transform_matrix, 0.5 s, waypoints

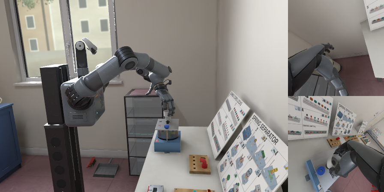R 525 -7 188, 0 1 -100, 44 -90 -1, 42, tips 17 17 123, 26 75 125, 6 75 124, -13 42 57. L 461 386 213, 0 0 -100, -91 -40 -1, 96, tips 17 32 109, 31 -126 110, 6 -127 111, -20 -126 107. Base. Camera 479 -1294 573, -7 97 -22, 100 6 -5
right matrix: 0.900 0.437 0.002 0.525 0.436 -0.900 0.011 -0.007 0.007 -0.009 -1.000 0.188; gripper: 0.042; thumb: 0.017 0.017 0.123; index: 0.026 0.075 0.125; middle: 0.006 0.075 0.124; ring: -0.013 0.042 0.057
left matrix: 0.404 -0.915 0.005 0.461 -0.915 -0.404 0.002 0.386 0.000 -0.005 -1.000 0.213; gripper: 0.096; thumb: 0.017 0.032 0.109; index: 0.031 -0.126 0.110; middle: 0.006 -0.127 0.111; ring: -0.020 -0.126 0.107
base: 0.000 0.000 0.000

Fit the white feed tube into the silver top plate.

right matrix: 0.896 0.444 0.001 0.525 0.444 -0.896 0.012 -0.007 0.006 -0.011 -1.000 0.174; gripper: 0.027; thumb: 0.018 0.033 0.121; index: 0.025 0.068 0.124; middle: 0.006 0.066 0.122; ring: -0.013 0.041 0.057
left matrix: 0.394 -0.919 0.005 0.462 -0.919 -0.394 0.004 0.386 -0.002 -0.006 -1.000 0.213; thumb: 0.017 0.032 0.110; index: 0.031 -0.125 0.110; middle: 0.006 -0.127 0.112
